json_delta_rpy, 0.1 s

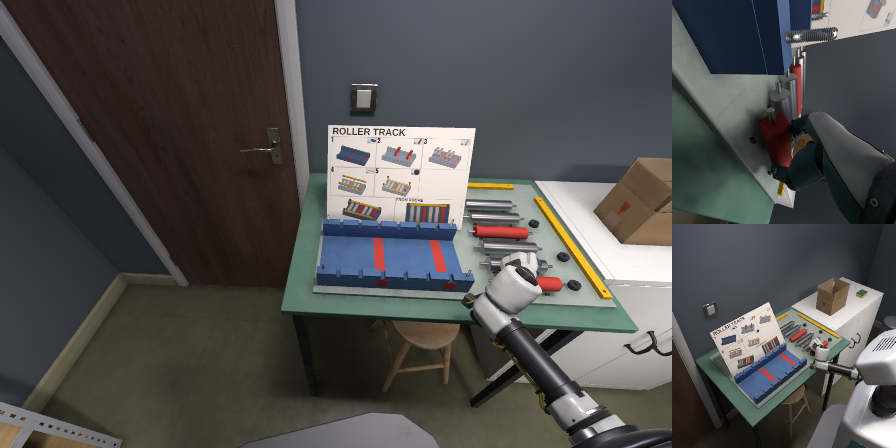R 364 -576 44, -16 -73 -67, 96 -26 5, 29, tips 16 26 124, 23 70 125, 6 70 125, -10 40 62, -21 39 56. Base. Camera 70 -23 653, 69 -14 -71, -20 -98 0

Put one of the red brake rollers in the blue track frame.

{"arm": {"position": {"x": 1.2, "y": 2.6, "z": 10.2}, "rotation": {"roll": 0.4, "pitch": 1.9, "yaw": 1.1}, "grip": 0.14, "ring": {"ring_x": 0.1, "ring_y": -0.1, "ring_z": -1.4}}}
